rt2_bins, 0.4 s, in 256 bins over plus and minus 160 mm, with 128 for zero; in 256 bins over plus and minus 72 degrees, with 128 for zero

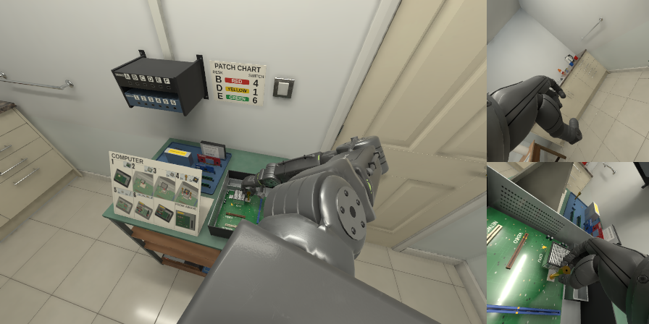R 304 -493 82, -2 1 -100, 100 -3 -2, 11, tips 11 26 105, 20 50 105, 5 50 105, -8 33 49, -18 34 44. L 530 298 378, 41 8 -91, -90 15 -40, 28, tips 13 -11 91, 13 -67 92, 5 -36 62, -8 -34 55, -18 -33 50. Base. Head -60 46. Camera 91 -73 774, 35 -60 -72, -87 -50 0

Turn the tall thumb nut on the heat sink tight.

0 128 128 129 128 127 53 255 128 128 128 128 127 127 128 128 128 127 129 127 128 128 128 127 129 128 128 128 128 165 128 128 128 128 128 128 128 128 128 128 128 128 128 128 128 128 128 128 128 128
